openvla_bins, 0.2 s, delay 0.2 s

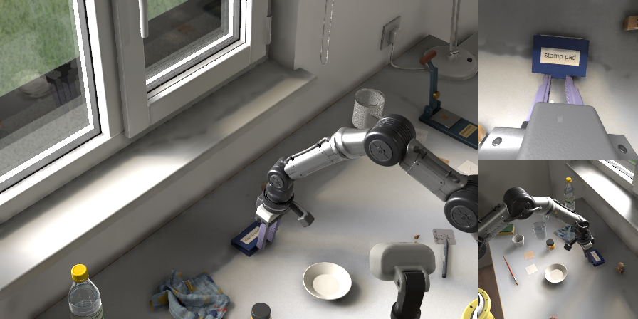R 62 188 1861, -13 66 74, 68 -48 56, 23. Camera 1405, 2 -75 -66

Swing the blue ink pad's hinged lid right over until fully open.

128 127 128 126 129 127 1
